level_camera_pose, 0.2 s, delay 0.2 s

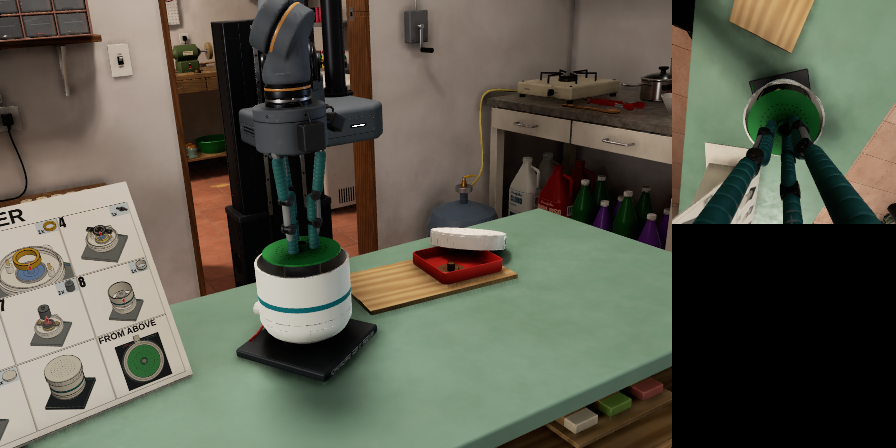R -71 326 861, 0 100 0, 100 0 0, 23. Camera 499, -2 33 94, 100 6 0
R482582465500600500600500500023

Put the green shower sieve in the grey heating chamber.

R482584465500600500600500500015
